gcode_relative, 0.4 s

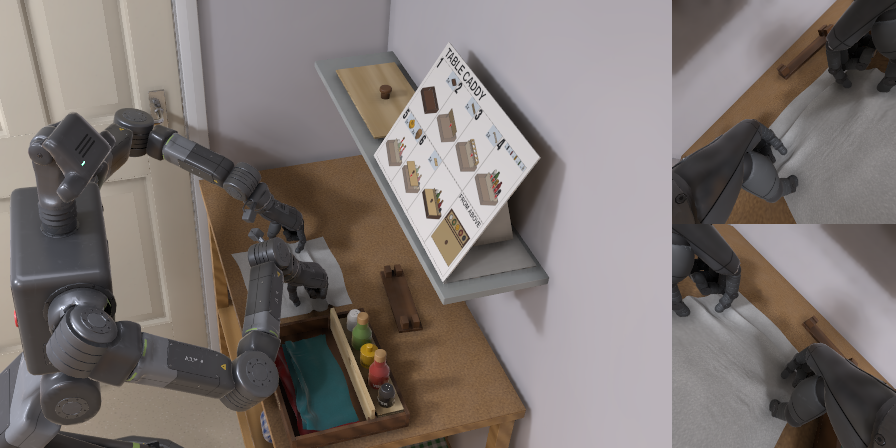R 510 94 15, -1 4 -100, 97 25 0, 21, tips 15 22 125, 15 72 125, 6 43 74, -10 40 66, -21 39 60. L 507 271 15, -1 -4 -100, -97 24 0, 20, tips 14 -22 125, 15 -71 125, 7 -44 74, -10 -41 66, -21 -39 59. Base. Camera 142 -1325 1468, 22 73 -64, 96 -28 2

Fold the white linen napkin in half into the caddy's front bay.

T1 G91 G1 X0.0 Y0.0 Z0.0 A0.0 B0.0 C0.0 S3.7
T1 M100 (thumb) 0.7 5.6 0.2
T1 M100 (index) 0.3 -5.4 -0.1
T2 G91 G1 X0.5 Y0.3 Z0.8 A0.0 B0.0 C0.0 S13.2
T2 M100 (thumb) 0.6 -4.8 -0.1
T2 M100 (index) 0.3 5.3 -0.1
